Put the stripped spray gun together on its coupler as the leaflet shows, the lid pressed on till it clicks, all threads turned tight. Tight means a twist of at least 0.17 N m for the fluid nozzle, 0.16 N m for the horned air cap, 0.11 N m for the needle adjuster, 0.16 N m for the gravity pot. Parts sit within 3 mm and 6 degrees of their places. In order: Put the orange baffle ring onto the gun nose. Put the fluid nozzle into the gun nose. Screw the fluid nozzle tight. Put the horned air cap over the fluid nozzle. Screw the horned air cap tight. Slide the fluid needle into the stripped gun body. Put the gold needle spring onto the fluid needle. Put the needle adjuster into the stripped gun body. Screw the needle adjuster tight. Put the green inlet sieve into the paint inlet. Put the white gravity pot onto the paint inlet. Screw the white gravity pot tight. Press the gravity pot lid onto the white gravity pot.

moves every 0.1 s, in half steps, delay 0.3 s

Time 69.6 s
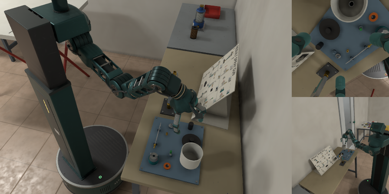C544 R540671392519598503402519505099t500442653i550529653m450529653e478660429

R500504498493494503500
R503508496485486505500t500504500i498499500m502499500
R505512495472472509500t500509500i493496500m507496500
R508516491459462513500t500512500i490494500m510494500
R511520486448450517500t500511498i490494498m510494498
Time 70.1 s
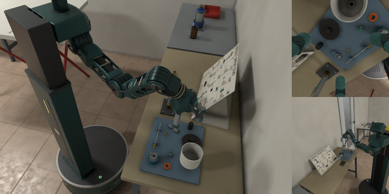C544 R540671392518598502402518503099t500442653i550529653m450529653e478660429

R513522482443444520500t500511493i490494493m510494493
R513524476441440524500t500510490i491495491m509495491
R513522474440438526500t500508499i490494498m510494498
R514520470440436526500t500501499i499500498m501500498
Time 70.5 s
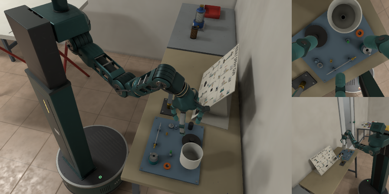C544 R542674390512597479404507475077t500454652i541524652m459524652e482661433

R514516468442436528500t500503497i499500499m501500499
R514514468442436528500t500510495i488493493m512493493
R516510470444436530500t500498500i501501498m499501498
R513510472445434533500t500499499i501500500m499501500
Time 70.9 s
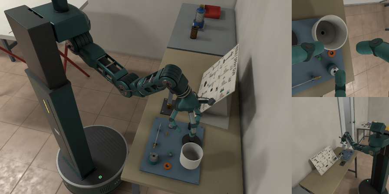C544 R545678383514583446425473440054t500464647i530518646m470518646e485667438

R515506472447434533500t500506496i493496496m507496496
R512504478449434533500t500498498i503502498m497502498
R511502482451434536500t500501499i498499498m502499498
R508502487451432536500t500494501i507504501m493504501
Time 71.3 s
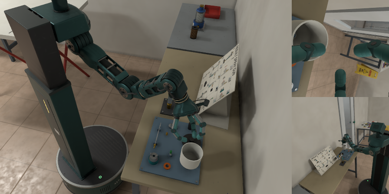C544 R548680376529561426465435433050t500465644i528516643m472516643e485673441

R507504493452432538500
R502506500456432541500
R499508504458432543500t500500499
R495512507459434545500t500500499
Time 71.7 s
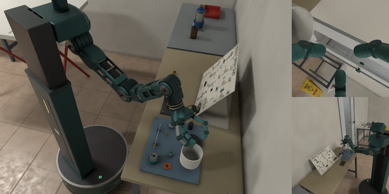C544 R551680372552544427512411456047t500467641i527516641m473516641e483678441

R488516510461434548500t500499500
R479522514464434550500t500499501
R473524515468434553500
R467528516470434553500
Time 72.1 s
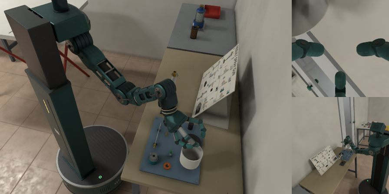C544 R551682373571542444550414499054t500465641i531518641m469518641e480682441

R459532515472434556500
R450538515475436558500
R443540514479438561500
R437542513481438562500
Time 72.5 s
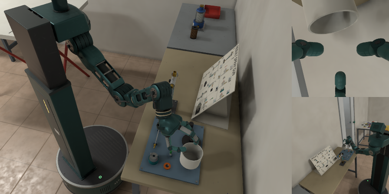C544 R546687377574558467567441546055t500464642i531518641m469518641e478684440

R431544510485436562500
R429548511490436563500
R427550511494438564500
R433548510498444557500
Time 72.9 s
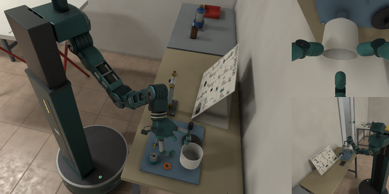C544 R534696380555582485554479581055t500464642i531518641m469518641e476686439

R444542508501454549500
R460532507502466535500
R474524507502476523500
R487512504502488513500
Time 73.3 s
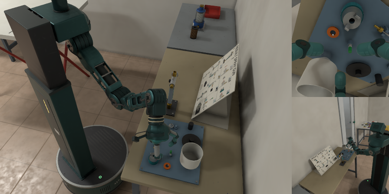C544 R519706382519598497518500598055t500464642i531518641m469518641e474689439

hold
R500498500
hold
R500502500
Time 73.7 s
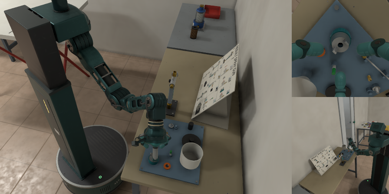C544 R512712383500600500500500600055t500464642i531518641m469518641e473690440

R500508500
R502518500
R502532500500500498500
R502546502
R500554502
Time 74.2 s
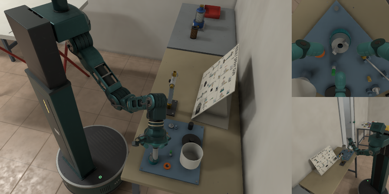C544 R512712383500600500500500600055t500464642i531518641m469518641e473690440

R500554500
R500550500
R500540500
R500526500
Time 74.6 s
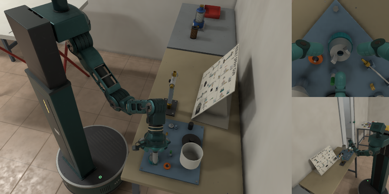C544 R512720383501600500500500600055t500464642i531518641m469518641e471695442

R500516500
R500508500
hold
hold
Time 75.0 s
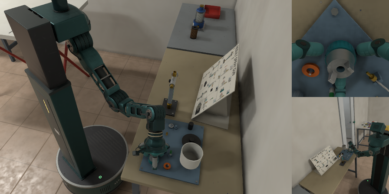C544 R512728383500600500500500600055t500464642i531518641m469518641e470698444

Rt500502497i498499496m502499496
Rt500506495i496498495m504498495
Ri496498496m504498496
Rt500503498i496498499m504498499
Ri496498499m504498499
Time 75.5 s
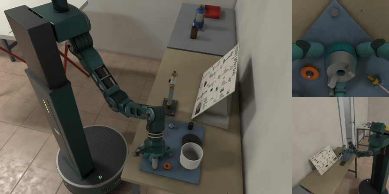C544 R512730383501600500500500600052t500465640i529517639m471517639e469698444

Rt500501500i496498500m504498500
Rt500502500i500500499m501500500
Rt500499500i499499499m501499499
Rt500500499i496497498m504498498
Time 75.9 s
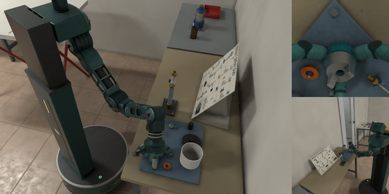C544 R512730383501600500500500600043t500469637i525515637m475515637e469698444

Rt500503498i492496496m507496496
Rt500504498i492495496m508496496
hold
hold
Ri494496497
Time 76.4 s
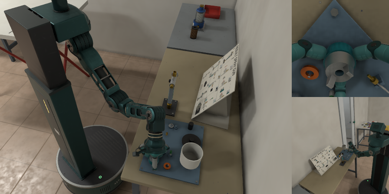C544 R512730383501600500500500600041t500469637i524514636m476514636e469698444

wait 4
R500498502
R500496502
R499494508
R499494514
R500498520
R500498522
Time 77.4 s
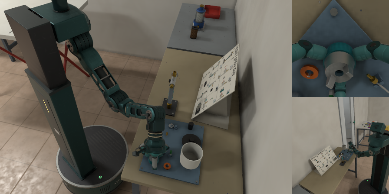C544 R512730383501600500500500600040t500470636i524514636m476514636e469698444

R500500520
R499504514
R501506508
hold
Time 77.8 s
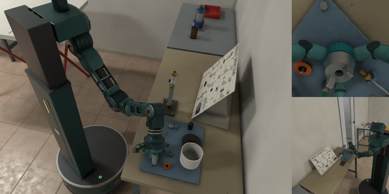C544 R512729387501600500500500600040t500470636i524514636m476514636e469700446

R500502500
hold
hold
hold
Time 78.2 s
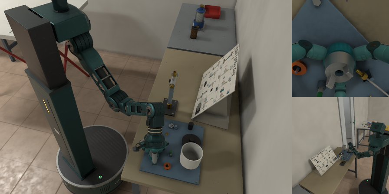C544 R512730389501600500500500600040t500470636i524514636m476514636e469702447

Rt500502500i497498499m503498499
Rt500500501i499500500m501500500
Rt500499500i501500500m499500500
Rt500498500i501501500m499501500
Rt500497500i502501500m498501500
Rt500497502i502501500m498501500
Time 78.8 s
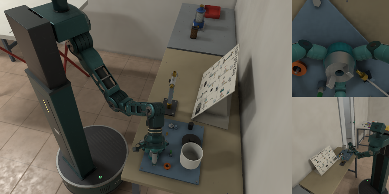C544 R512730389501600500500500600042t500469637i525514636m476514636e469702447

Rt500496504i505503504m495503504
hold
Rt500499502
Ri501501502
hold
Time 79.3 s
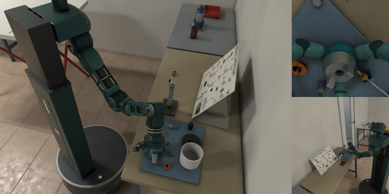C544 R512730389501600500500500600049t500465639i528516637m473516637e469702447

Rm499500501
hold
hold
hold
hold
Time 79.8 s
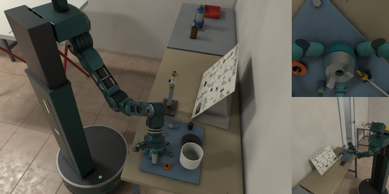C544 R512730389501600500500500600055t500464641i531518641m469518641e469702447

R500496502
R500490502
R500478500
R500466500
R503456496500498500500
R508450491500496500500
R522454480500488502500t500506495i496498495m504497495
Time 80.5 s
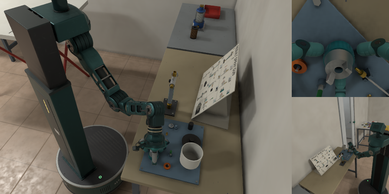C544 R512728389501600500500500600055t500464641i531518641m469518641e470701447

R537466466500480502500
R549480456500474500500t500504497i496498496m504498496
R553492453500472498500i498499499m503499499
R548502458500474498500
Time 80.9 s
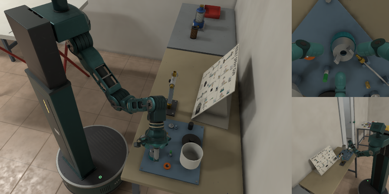C544 R514719387500600500496500600053t500466640i530517640m470517640e473695444

R536506470498480498500t500501500
R521504484498488498500t500499501i497498499m503499499
Rt500499500i499500500m501500500
R502500498t500501500
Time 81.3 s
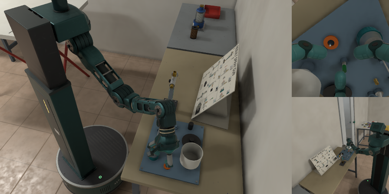C544 R524716378500600501478499597044t500470637i526515637m474515636e477683438

Rm499501500
hold
R500504500
R500510500500498500500
